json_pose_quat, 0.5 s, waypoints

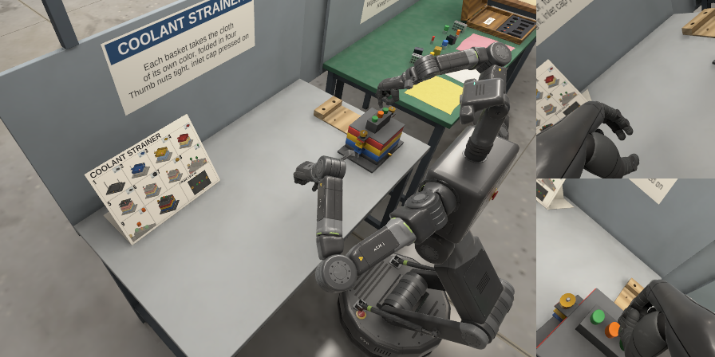R 410 -180 239, 0 7 -100, 99 14 1, 0, tips 23 46 82, 17 52 125, 6 44 76, -10 40 66, -22 38 62. L 397 280 163, -1 -9 -100, -99 17 0, 28, tips 15 -25 124, 24 -68 125, 6 -69 125, -10 -40 66, -22 -39 59. Base. Camera -93 1021 1188, 45 -48 -75, -73 -68 0
{"right": {"position": [0.410, -0.180, 0.239], "rotation": [0.025, -0.655, -0.755, -0.025], "gripper": 0.000, "thumb": [0.023, 0.046, 0.082], "index": [0.017, 0.052, 0.125], "middle": [0.006, 0.044, 0.076], "ring": [-0.010, 0.040, 0.066], "little": [-0.022, 0.038, 0.062]}, "left": {"position": [0.397, 0.280, 0.163], "rotation": [0.034, 0.644, -0.764, 0.030], "gripper": 0.028, "thumb": [0.015, -0.025, 0.124], "index": [0.024, -0.068, 0.125], "middle": [0.006, -0.069, 0.125], "ring": [-0.010, -0.040, 0.066], "little": [-0.022, -0.039, 0.059]}, "base": [0.000, 0.000, 0.000]}

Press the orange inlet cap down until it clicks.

{"right": {"position": [0.414, -0.184, 0.223], "thumb": [0.021, 0.044, 0.080], "index": [0.017, 0.048, 0.124], "middle": [0.006, 0.044, 0.075], "ring": [-0.009, 0.040, 0.066], "little": [-0.022, 0.039, 0.060]}, "left": {"gripper": 0.029, "thumb": [0.015, -0.026, 0.124], "middle": [0.006, -0.068, 0.125], "little": [-0.021, -0.039, 0.059]}}
